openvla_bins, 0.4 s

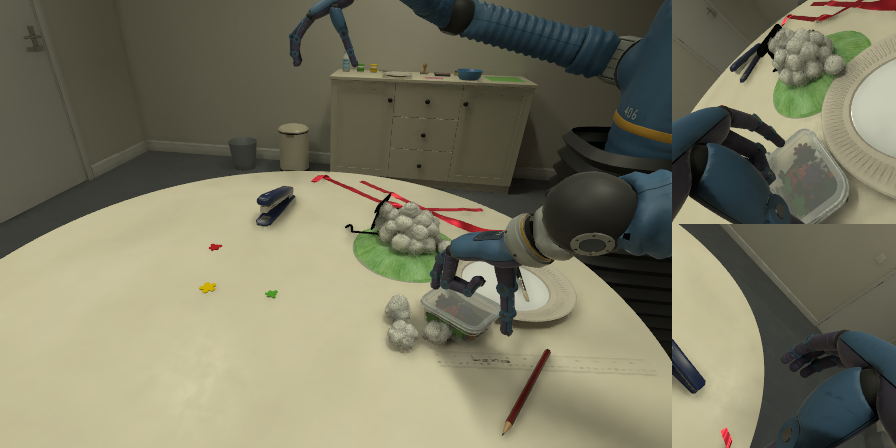R -24 -384 894, -2 88 48, -99 -9 14, 116, tips 15 -27 139, 23 111 142, 6 111 142, -11 111 137. L 204 121 578, -3 84 54, 66 42 -62, 73, tips 15 19 141, 15 -103 142, 7 -34 80, -9 -31 70. Camera 433, 2 -88 -48

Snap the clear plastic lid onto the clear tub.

128 128 128 128 128 128 255 128 128 128 128 128 128 128 128 128 128 128 128 127 119 125 117 128 127 161 128 128 128 128 128 128 128 128 128 128 128 128
